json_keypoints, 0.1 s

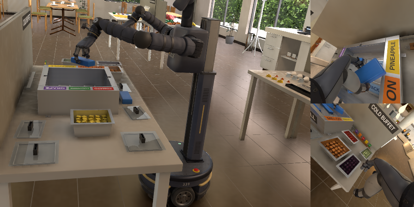R 371 -369 219, 0 0 -100, 96 27 0, 66, tips 15 6 124, 24 87 125, 6 88 125, -10 40 66, -22 39 60. L 681 151 166, 0 0 -100, -74 -67 0, 50, tips 15 -13 124, 24 -78 125, 6 -78 125, -11 -43 56, -22 -42 51. Base. Camera 701 1918 576, -24 -91 -34, -97 22 9
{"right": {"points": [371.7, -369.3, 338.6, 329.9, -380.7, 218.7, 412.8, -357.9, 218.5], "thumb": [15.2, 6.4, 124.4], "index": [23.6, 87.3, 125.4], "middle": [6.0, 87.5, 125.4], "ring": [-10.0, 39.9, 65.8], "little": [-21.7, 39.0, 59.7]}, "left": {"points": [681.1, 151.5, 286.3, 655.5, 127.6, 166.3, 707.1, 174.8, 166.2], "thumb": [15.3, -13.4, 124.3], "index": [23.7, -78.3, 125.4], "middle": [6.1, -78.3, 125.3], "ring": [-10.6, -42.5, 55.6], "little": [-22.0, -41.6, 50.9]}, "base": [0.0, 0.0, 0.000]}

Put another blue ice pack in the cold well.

{"right": {"points": [371.0, -368.8, 339.0, 329.3, -380.3, 219.1, 412.0, -357.6, 218.9], "thumb": [15.1, 6.0, 124.3], "index": [23.6, 86.9, 125.4], "middle": [6.0, 87.1, 125.4], "ring": [-10.0, 39.9, 65.7], "little": [-21.5, 39.1, 59.7]}, "left": {"points": [664.7, 167.9, 287.1, 640.2, 154.7, 167.1, 689.4, 180.4, 167.1], "thumb": [16.2, -30.8, 122.0], "index": [22.8, -68.9, 124.3], "middle": [6.0, -69.0, 123.2], "ring": [-10.8, -42.8, 55.2], "little": [-21.5, -41.6, 50.9]}}
